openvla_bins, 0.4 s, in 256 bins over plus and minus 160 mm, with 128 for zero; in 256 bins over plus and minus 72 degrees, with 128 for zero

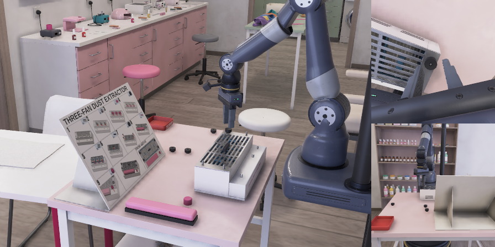R 156 -4 1673, -1 93 36, -31 -35 89, 36. Base. Camera 718, 2 -94 -35

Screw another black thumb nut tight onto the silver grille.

119 115 173 129 80 110 98 128 128 128
